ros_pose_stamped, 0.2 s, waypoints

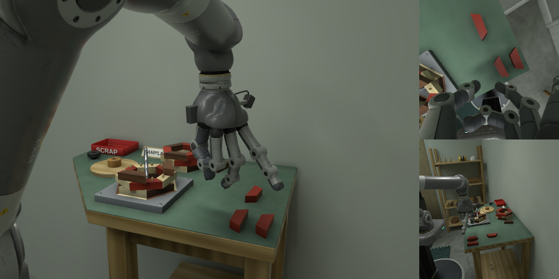R 475 -83 104, 8 -1 -100, -23 -97 -1, 30, tips 0 -30 176, 30 126 155, 0 22 178, -30 -25 119. Camera -18 -446 336, 76 60 -25, 62 -78 1
pose: {position: {x: 0.4752, y: -0.0826, z: 0.1039}, orientation: {x: -0.992, y: 0.118, z: -0.041, w: 0.001}}
gripper: {position: 0.0297}
thumb: {thumb_x: 0.0000, thumb_y: -0.0305, thumb_z: 0.1758}
index: {index_x: 0.0303, index_y: 0.1264, index_z: 0.1552}
middle: {middle_x: 0.0000, middle_y: 0.0225, middle_z: 0.1778}
ring: {ring_x: -0.0303, ring_y: -0.0255, ring_z: 0.1192}

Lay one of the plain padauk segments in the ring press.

pose: {position: {x: 0.4902, y: -0.1443, z: 0.0879}, orientation: {x: -0.995, y: -0.035, z: -0.097, w: 0.003}}
gripper: {position: 0.0300}
thumb: {thumb_x: 0.0000, thumb_y: -0.0304, thumb_z: 0.1759}
index: {index_x: 0.0303, index_y: 0.1266, index_z: 0.1558}
middle: {middle_x: 0.0000, middle_y: 0.0224, middle_z: 0.1778}
ring: {ring_x: -0.0303, ring_y: -0.0252, ring_z: 0.1193}
